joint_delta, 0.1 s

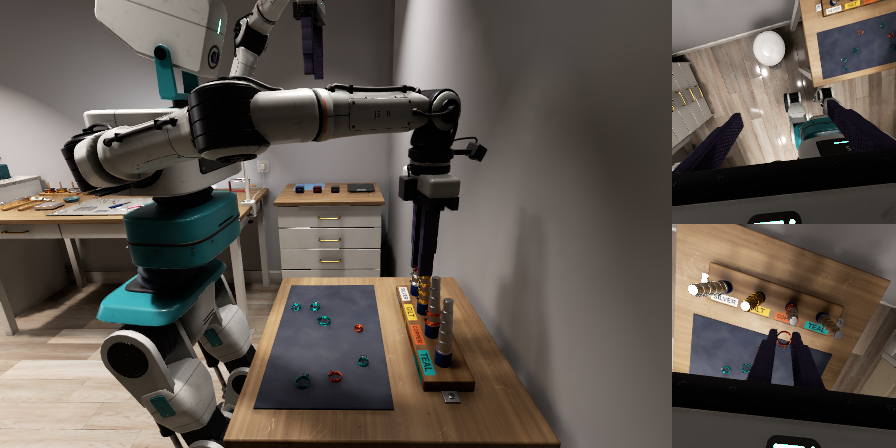R joints 104 25 -103 60 105 -91 19, 589 -203 158, -1 1 -100, 25 -97 -1, 21. L joints 168 20 -130 70 155 -115 38, 340 180 514, 0 0 -100, 0 -100 0, 128. Torso joints 361. Base. Camera 511 -769 420, -12 94 -31, 99 12 -2

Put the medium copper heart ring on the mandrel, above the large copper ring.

R488460499411492497530479 L500500500500501500500500 B500500500
